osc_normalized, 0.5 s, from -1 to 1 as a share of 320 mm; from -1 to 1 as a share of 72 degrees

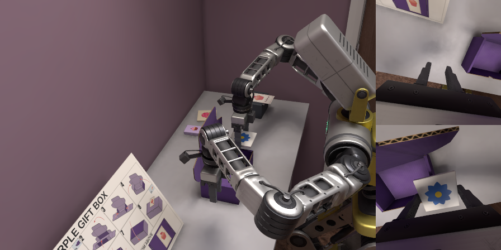R 400 -76 125, -1 -1 -100, -5 -100 1, 90. L 397 274 162, 0 0 -100, 0 -100 0, 36. Base. Camera 132 1065 960, 33 -77 -55, -94 -34 -7

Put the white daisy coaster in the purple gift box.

[0.071, 0.330, -0.016, 0.003, 0.002, 0.024, -0.55, 0.000, 0.000, 0.000, 0.000, 0.000, 0.000, 0.35, 0.000, 0.000, 0.000]
